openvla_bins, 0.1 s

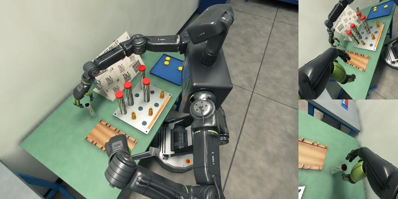R -368 17 959, 0 55 84, -78 52 -34, 48, tips 15 15 124, 24 78 126, 6 79 125, -10 40 66, -21 39 60. L -95 200 638, 0 55 83, 35 78 -51, 52, tips 15 -14 124, 24 -80 125, 6 -80 125, -10 -40 66, -22 -39 59. Base. Camera 977, 0 -56 -83

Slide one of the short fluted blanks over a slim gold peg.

128 133 135 128 128 128 100 128 128 128 128 128 128 128 128 128 128 128 128 128 128 128 128 128 128 128 128 128 138 128 128 128 128 128 128 128 128 128 128 128 128 128 128 128 128 128 128
